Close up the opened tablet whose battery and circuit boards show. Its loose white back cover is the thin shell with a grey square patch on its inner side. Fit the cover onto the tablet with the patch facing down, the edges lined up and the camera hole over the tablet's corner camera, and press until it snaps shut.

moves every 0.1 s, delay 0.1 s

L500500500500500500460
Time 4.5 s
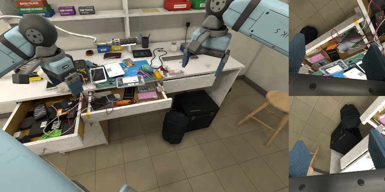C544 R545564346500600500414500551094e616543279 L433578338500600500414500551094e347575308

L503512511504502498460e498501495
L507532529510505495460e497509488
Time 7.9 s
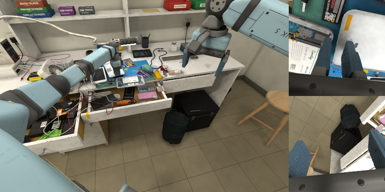C544 R545564346500600500414500551094e616543279 L450636444500600499458500591020e409591353

L500507500
L500504500
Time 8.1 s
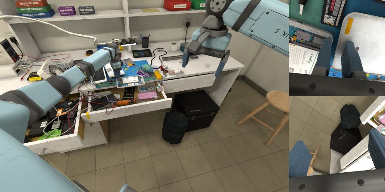C544 R545564346500600500414500551094e616543279 L450638444500600499458500591020e409591352

hold
hold
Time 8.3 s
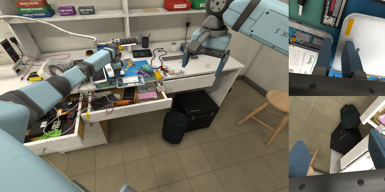C544 R545564346500600500414500551094e615543279 L450638444500600500458500591020e410592353

L500501500500500500480
hold
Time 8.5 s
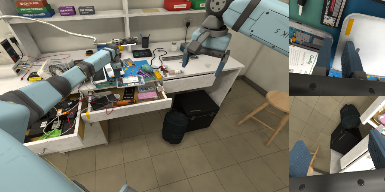C544 R545564346500600500414500551094e615543279 L450638444500600500458500591020e410592352

hold
hold
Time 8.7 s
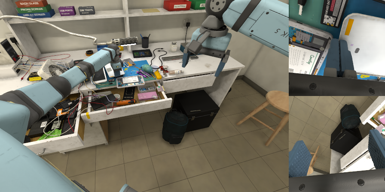C544 R545564346500600500414500551094e615543279 L450638444500600500458500591000e410592353

hold
hold
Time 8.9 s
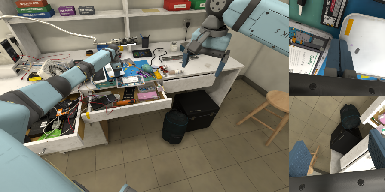C544 R545564346500600500414500551094e615543279 L450638444500600500458500591000e410592352

R493499501500507500460e496489502 L500490496
R485497502500515500460e493480504 L502479490e486497497
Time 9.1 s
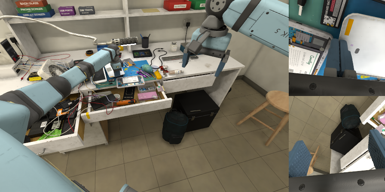C544 R545564346500600500415500552094e615542279 L450638443500600500458500591000e409592352

R481495501500518500460e491478504 L507474472
R482496501500518500460e490478504 L513473455502500500500
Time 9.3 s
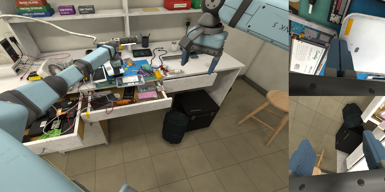C544 R541563346500600500422500563066e614538279 L451632440500600500457500591000e407591352

R484497501500517500476e490486504 L519481451510503501500
R483497502500517500500e489493505 L524489455518506502500
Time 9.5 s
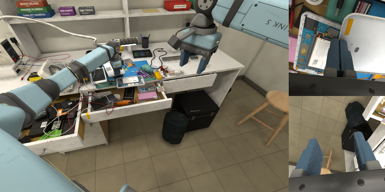C543 R538563347500600500432500573041e612534281 L455627429499600504458496591000e399592348

R483497502500518500500 L528493456523508502500
R483496502500518500500 L531493455525508503500
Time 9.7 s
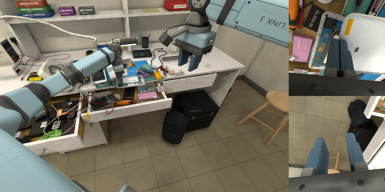C544 R534562347500600500442500582032e609532282 L460625420498598520463481591000e391594343

R483496501500517500500 L533493455526508503500
R483497502501517500500 L533494456526509502500
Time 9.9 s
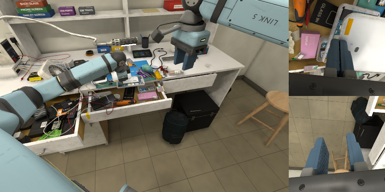C544 R530561347500600500454501589032e606531283 L467624410497592539469462587000e386595340

R483498502501517500500 L533494455525509503500
R483497502500517500500 L533493454525508503500
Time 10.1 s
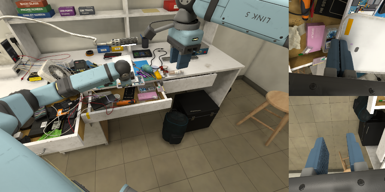C544 R526560348500600500466500594032e603530284 L475622400498582557476444580000e384596337

R483496502500517500500 L533492454526508503500
R483496502500518500500 L533492455526508503500
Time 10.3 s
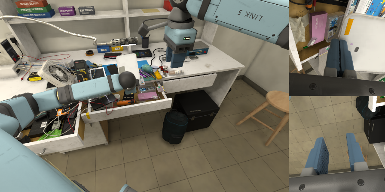C544 R522560348500600500479500598032e600529286 L482620390500570572482429568000e385599335

R483497501500518501500 L533491455526508503500
R483498502500517501500 L533491454526508503500
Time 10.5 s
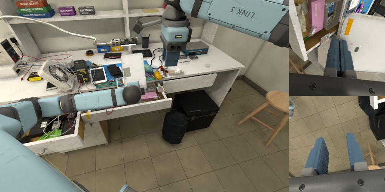C544 R518559348500600500493500600032e597528287 L490618380503554584488417554000e388604334

R483497502500517500500 L533491453526508503500
R484497502500516500500 L533491453526508503500
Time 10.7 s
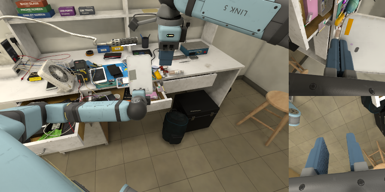C544 R515558349500600500506500600032e594528288 L497616369508537593493407537000e393609333

R490498501500510500500 L534491452526508503500e530520498
L532491455524508503500
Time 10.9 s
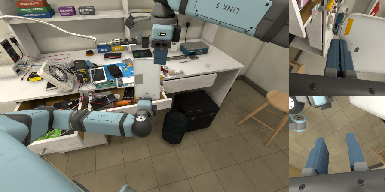C544 R511558349500600499517501598032e591527289 L504614359513518598497402519000e399614332

L520495473515505502500
hold
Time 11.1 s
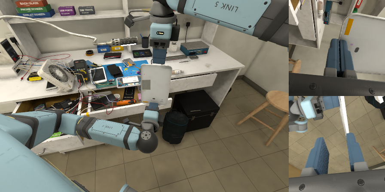C544 R511557349500600499518501598032e589526289 L511612349518502598499400503000e405617331

L500500500501500500500
L500500501
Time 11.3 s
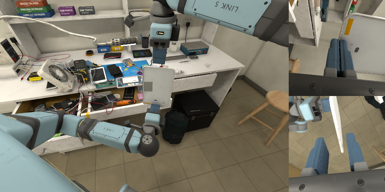C544 R511557349500600500518500598032e590526289 L511612349518500598500400501000e407618331

hold
hold
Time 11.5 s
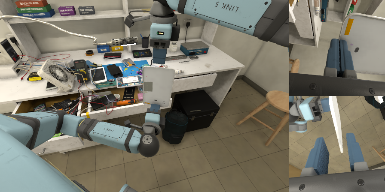C544 R511557349500600500518500598032e590526289 L511612349518500598500400500000e407618331

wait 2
L500500501
hold
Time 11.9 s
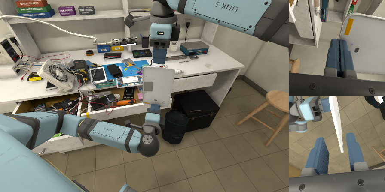C544 R511557349500600500518500598032e590526289 L511612349518500598500400500000e407618331

hold
hold
R500513501
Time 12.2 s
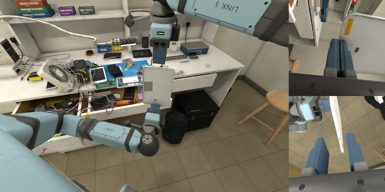C544 R511557349500600500518500598032e590526289 L511612349518500598500400500000e407618331

R500526502499499500500
R500528501
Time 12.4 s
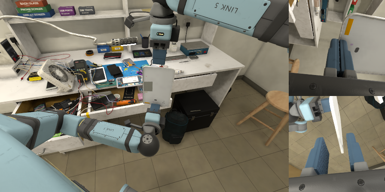C544 R511559349500600500518500598032e590527289 L511612349518500598500400500000e407618331

R500523500
R500514500
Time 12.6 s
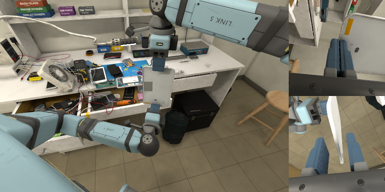C544 R511566349500600499517501598032e590531289 L511612349518500598500400500000e407618331

R500506500
R500502500
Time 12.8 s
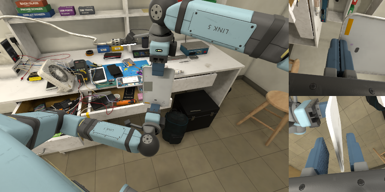C544 R511569349500600499517501598032e590533289 L511612349518500598500400500000e407618331

hold
hold
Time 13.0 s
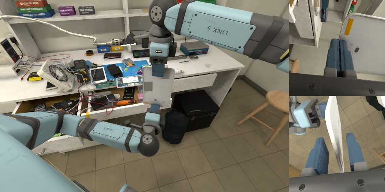C544 R511570349500600499517501598032e591533289 L511612349518500598500400500000e407618331

R500499500500500500468
hold
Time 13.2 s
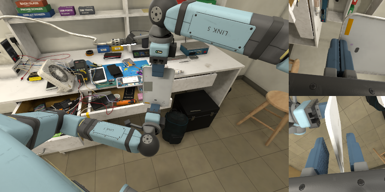C544 R511570349500600499517501598032e591533289 L511612349518500598500400500000e407618331

R500500500
hold
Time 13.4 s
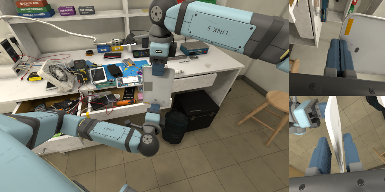C544 R511570349500600499517501598013e591533289 L511612349518500598500400500000e407618331

hold
hold
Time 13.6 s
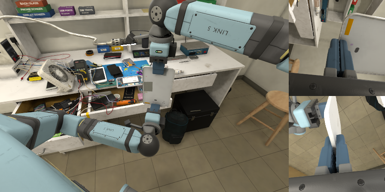C544 R511570349500600499517501598004e591533289 L511612349518500598500400500000e407618331

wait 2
L500500501500500500516
hold
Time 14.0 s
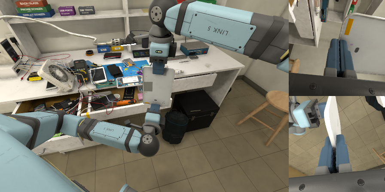C544 R511570349500600499517501598004e591533289 L511612349518500598500400500000e407618331

hold
hold
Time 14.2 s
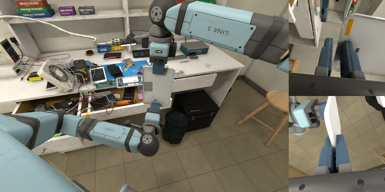C544 R511570349500600499517501598004e591533289 L511612349518500598500400500016e407618331

L497500486500500500520
L492500462e500516482
